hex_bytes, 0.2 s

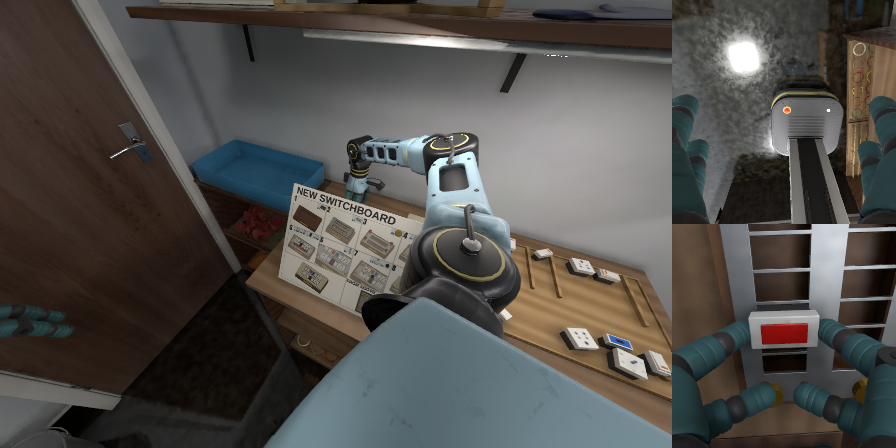R 75 547 623, -1 100 -3, -47 -3 -88, 41, tips 18 -28 130, 19 29 131, -19 14 109, -19 -13 109. L -465 353 76, 0 100 0, 58 0 81, 112, tips 19 66 131, 19 -66 131, -19 -66 131, -19 66 131. Base. Head -54 46. Camera 624, 0 72 70, 100 0 0

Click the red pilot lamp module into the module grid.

7F87FC841800800800C3F800800800800800800800800800800800800800800800800800800000800800800800800800800800800800800800800800800800800
